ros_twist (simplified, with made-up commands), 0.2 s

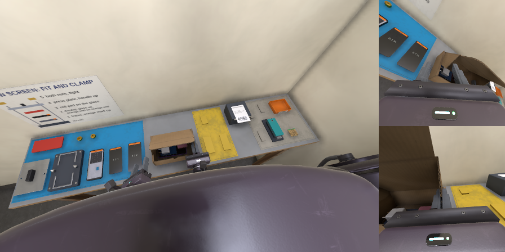R 396 -90 94, 100 1 -2, 1 -100 0, 2. L 316 159 159, 88 -10 -47, 19 -83 53, 53. Base. Head -11 61. Camera 116 -12 795, 47 -10 -88, -20 -98 0

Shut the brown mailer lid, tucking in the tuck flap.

right_twist: {linear: {x: 0.000, y: 0.000, z: 0.000}, angular: {x: 0.00, y: 0.00, z: 0.00}}
right_gripper: {position: 0.000}
left_twist: {linear: {x: 0.058, y: 0.046, z: 0.077}, angular: {x: -0.56, y: 0.44, z: 0.04}}
left_gripper: {position: 0.053}
cmd_vel: {linear: {x: 0.000, y: 0.000}, angular: {z: 0.00}}
head: {pan: 0.00, tilt: 0.00}
